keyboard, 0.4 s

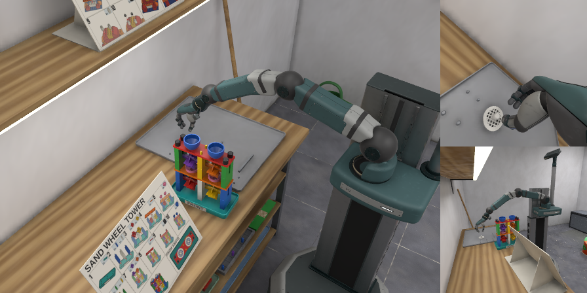R -103 1241 1533, 0 100 0, -82 1 57, 24, tips 15 27 124, 21 65 125, 4 67 125. Base. Camera 1332, 2 66 75, 100 -3 0

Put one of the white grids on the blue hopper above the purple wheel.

> f20 z2
